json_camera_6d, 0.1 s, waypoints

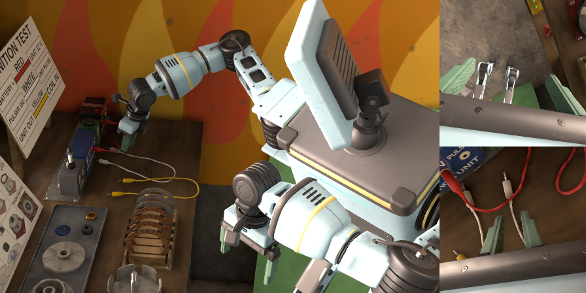R -292 -6 1817, -30 72 62, 37 -51 78, 26. L 56 240 1196, -7 82 56, -72 -43 54, 110. Base. Camera 1902, 7 -82 -56
{"right": {"position": [-0.292, -0.006, 1.817], "rotation": [-0.878, -0.465, 0.115, 0.372, -0.510, 0.776], "gripper": 0.026}, "left": {"position": [0.056, 0.240, 1.196], "rotation": [-0.692, 0.368, -0.621, -0.719, -0.432, 0.545], "gripper": 0.110}, "base": [0.000, 0.000, 0.000]}

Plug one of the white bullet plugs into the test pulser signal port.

{"right": {"position": [-0.288, 0.010, 1.826], "rotation": [-0.880, -0.462, 0.112, 0.366, -0.507, 0.780], "gripper": 0.026}, "left": {"position": [0.056, 0.240, 1.196], "rotation": [-0.692, 0.368, -0.621, -0.718, -0.432, 0.545], "gripper": 0.110}, "base": [0.000, 0.000, 0.000]}
